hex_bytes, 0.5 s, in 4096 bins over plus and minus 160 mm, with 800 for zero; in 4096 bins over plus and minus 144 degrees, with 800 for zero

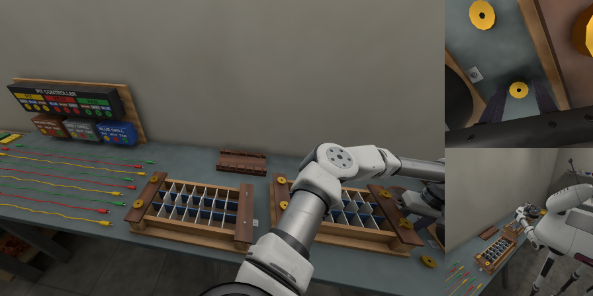R 593 532 271, 0 100 0, -93 0 38, 44. Base. Camera 1410, 0 63 78, 100 0 0

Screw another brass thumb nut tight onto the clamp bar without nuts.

7FF7FF811800800800F66800800800
